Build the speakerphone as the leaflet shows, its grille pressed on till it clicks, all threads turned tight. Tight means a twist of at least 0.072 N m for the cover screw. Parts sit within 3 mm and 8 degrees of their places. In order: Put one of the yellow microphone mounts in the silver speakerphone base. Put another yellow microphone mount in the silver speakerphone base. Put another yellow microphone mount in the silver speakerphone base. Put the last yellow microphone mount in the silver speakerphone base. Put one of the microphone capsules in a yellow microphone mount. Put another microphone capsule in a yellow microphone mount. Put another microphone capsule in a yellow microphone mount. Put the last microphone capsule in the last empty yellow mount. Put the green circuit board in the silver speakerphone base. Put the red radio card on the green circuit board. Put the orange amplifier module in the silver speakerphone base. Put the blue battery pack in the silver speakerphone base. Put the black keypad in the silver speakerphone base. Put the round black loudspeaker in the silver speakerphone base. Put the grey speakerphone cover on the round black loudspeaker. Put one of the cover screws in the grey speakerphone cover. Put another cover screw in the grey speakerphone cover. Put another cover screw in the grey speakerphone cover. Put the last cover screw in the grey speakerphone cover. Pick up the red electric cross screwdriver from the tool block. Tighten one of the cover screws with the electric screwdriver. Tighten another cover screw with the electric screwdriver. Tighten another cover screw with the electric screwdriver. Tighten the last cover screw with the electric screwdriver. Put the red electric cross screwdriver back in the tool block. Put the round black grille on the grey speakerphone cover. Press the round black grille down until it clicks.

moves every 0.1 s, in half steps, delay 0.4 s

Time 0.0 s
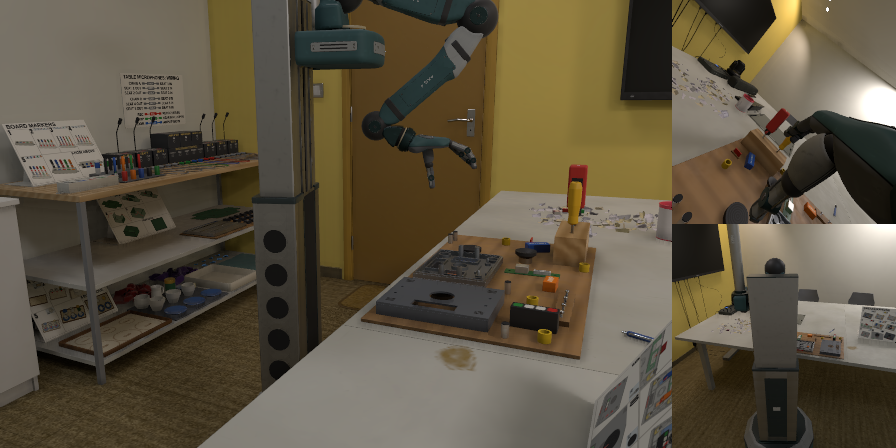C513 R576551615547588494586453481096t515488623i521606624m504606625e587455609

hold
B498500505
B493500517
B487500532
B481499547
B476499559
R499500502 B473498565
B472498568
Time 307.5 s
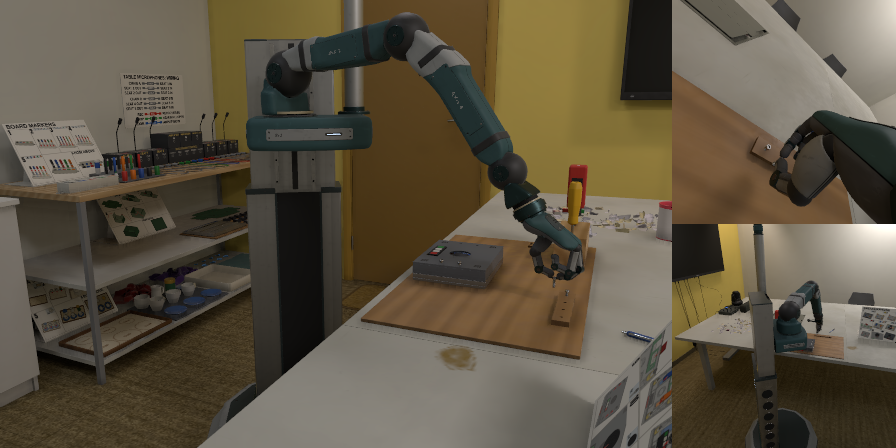C513 R606590514496600503580505440000t518535606i519554608m507543568e538468560

R471488597502488501500t500503499
R471488597502486501500m500501499
R473488599502484501500m500500499
R475488595502484501500
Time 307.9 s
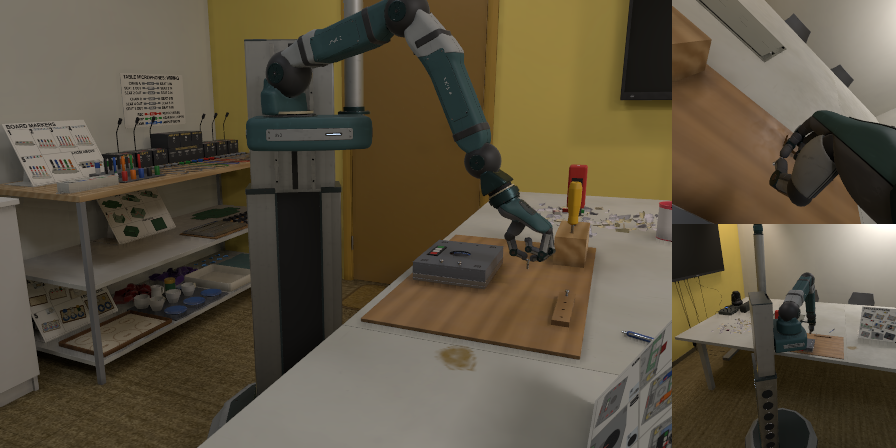C513 R600587534496600502585504447000t518535606i519554608m507543568e539456568

R475490593502484501500
R476492585502486501500
R480496573500488500500
R484504559500490500500
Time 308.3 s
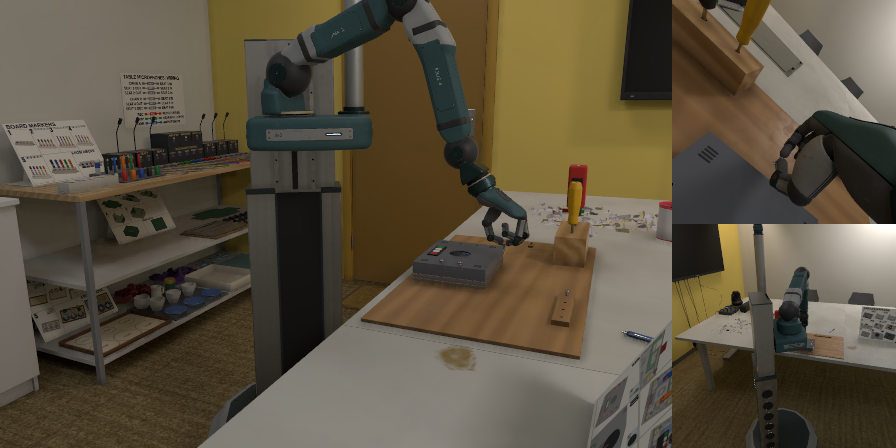C513 R593584555496600502590505456000t517535606i519554608m507544567e540448577

R487512546502492501500i500498500
R494516526t500502499
R498516509500498500500m500500501
R500510503
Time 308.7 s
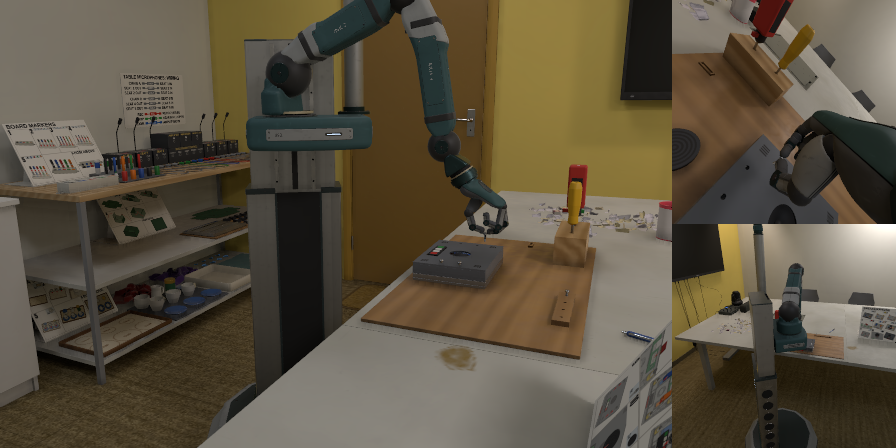C513 R588582573495600502594505466000t517535606i519554608m507544567e540443585

hold
hold
hold
R500500500497498490500
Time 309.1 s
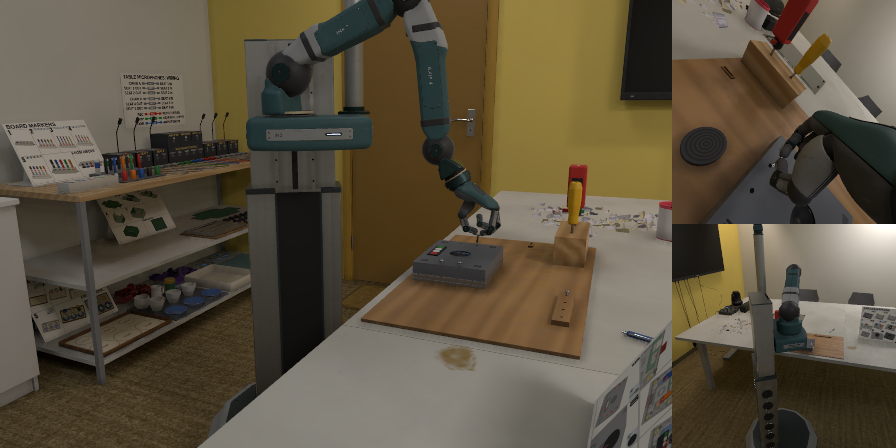C513 R586585578495600502595505470000t517535606i519554609m507544567e542445588

R497500500492498484500
R497500500494498488500
R500502500
R500506500
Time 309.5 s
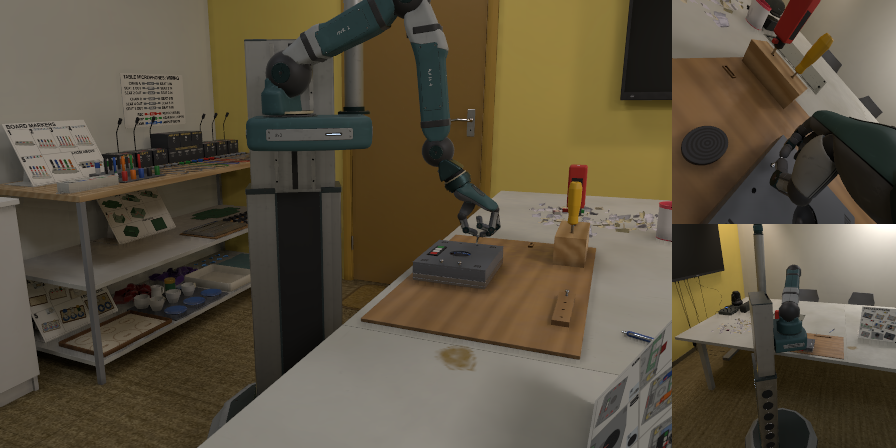C513 R586585579496600501595504470000t517535606i519554609m507544568e543445588

R500506500t501503499i501497498
R499506502
R499504502
R500502500
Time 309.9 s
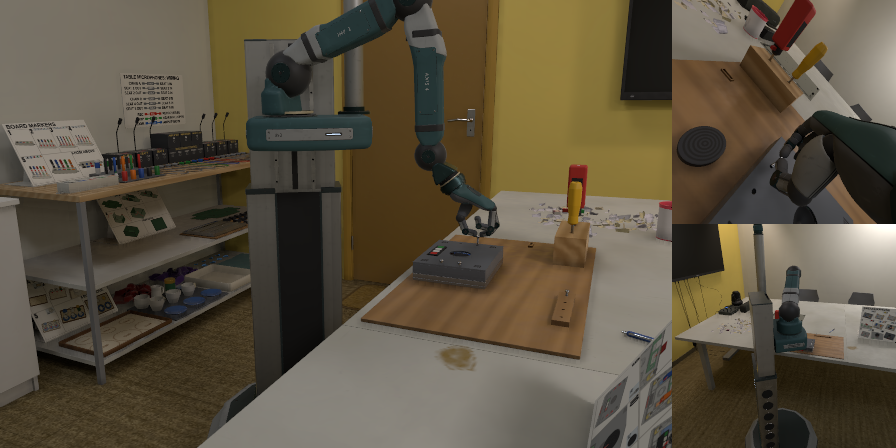C513 R586586579503600498596496472000t517535606i519554609m507544568e544447588

hold
hold
hold
R500502500
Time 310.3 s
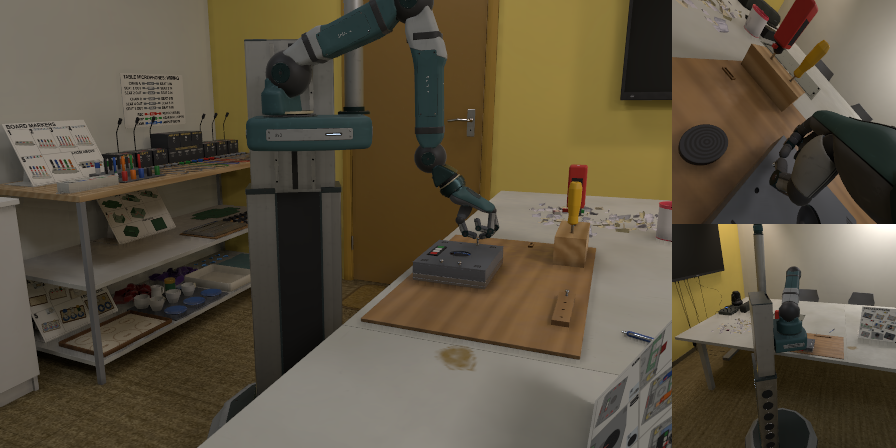C513 R586587579503600498596496472000t518535606i519554609m507544568e544448588

R500504500
R500506500
R500508500
R500500500
hold
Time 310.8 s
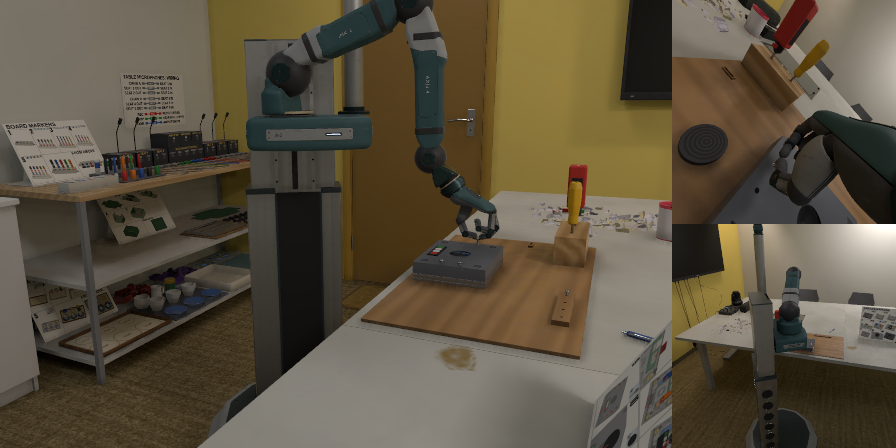C513 R586587579503600498596496472000t518535606i519554608m507544568e544448588

hold
hold
hold
hold
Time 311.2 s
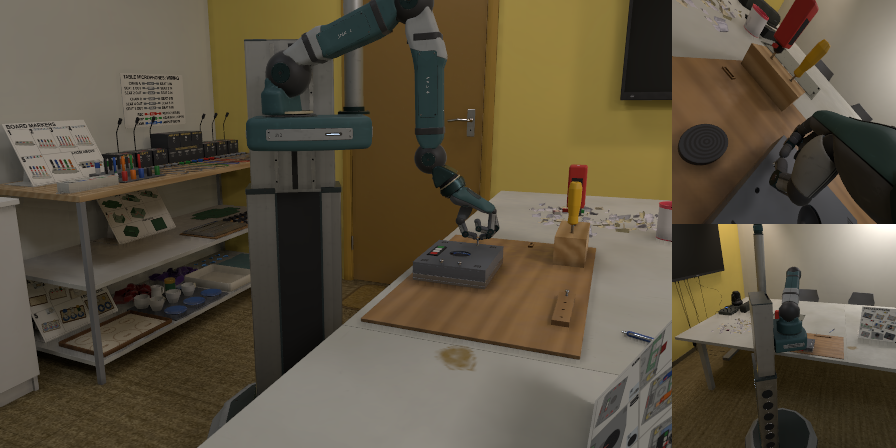C513 R586587579503600498596496472000t518535606i519554608m507544568e544448588

R500498500
R499496502t500502499
R502496501500500497500
hold
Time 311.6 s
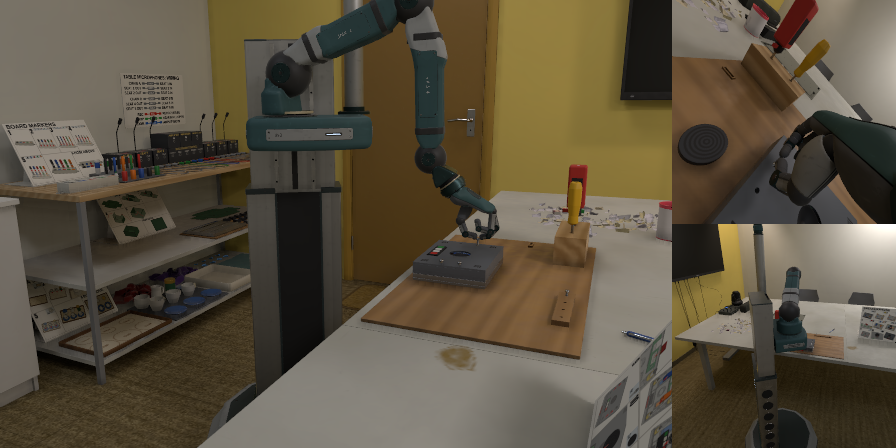C513 R586587579503600498596496472000t518535606i519554608m507544568e544448588

R500502500500500500500t500503499
R500504500
R500504500
R500504500
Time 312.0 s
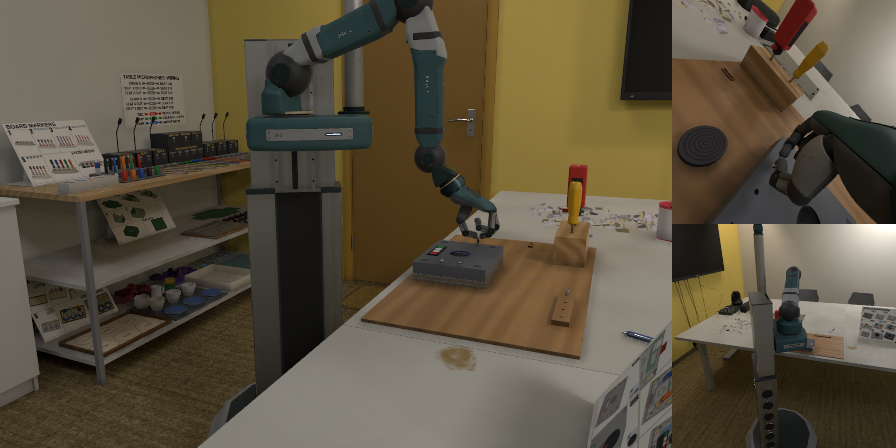C513 R586587579504600498596495472000t518535606i519554608m507544568e544448588

hold
hold
R500500500
R499496502
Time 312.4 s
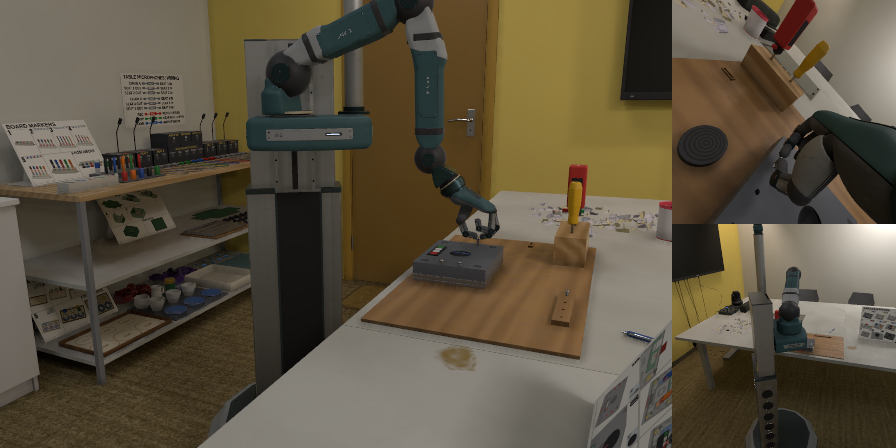C513 R586587579504600498596495472000t518535606i519554608m507544568e544449588

hold
R496498502i500497499
R497502500
hold
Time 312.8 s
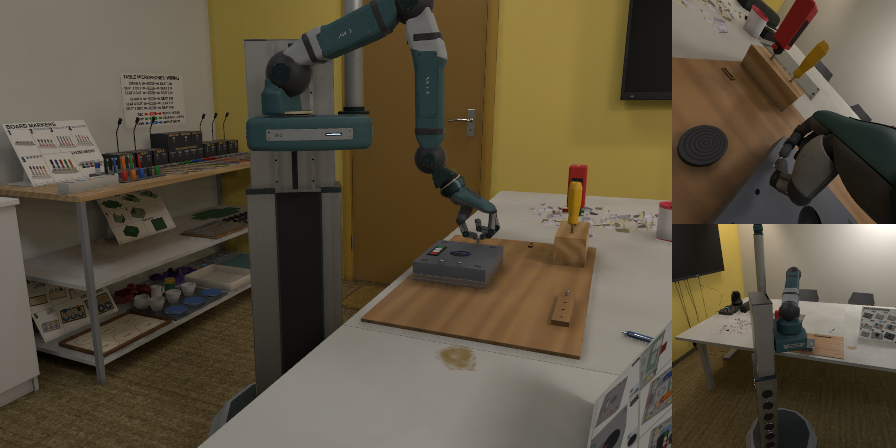C513 R586587579504600498596496472000t517535606i519554608m507544568e544449588

R500504500
R499504502
hold
hold
